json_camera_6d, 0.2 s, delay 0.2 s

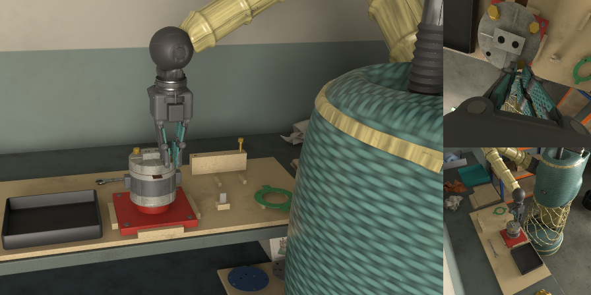R -109 18 1152, -4 92 38, 95 -8 30, 12. Base. Camera 642, 3 -92 -38
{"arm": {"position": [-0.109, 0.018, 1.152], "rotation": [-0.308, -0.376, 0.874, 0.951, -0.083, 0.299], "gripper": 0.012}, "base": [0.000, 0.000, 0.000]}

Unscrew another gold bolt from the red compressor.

{"arm": {"position": [-0.095, 0.013, 1.165], "rotation": [-0.917, -0.184, 0.353, 0.397, -0.344, 0.851], "gripper": 0.007}, "base": [0.000, 0.000, 0.000]}
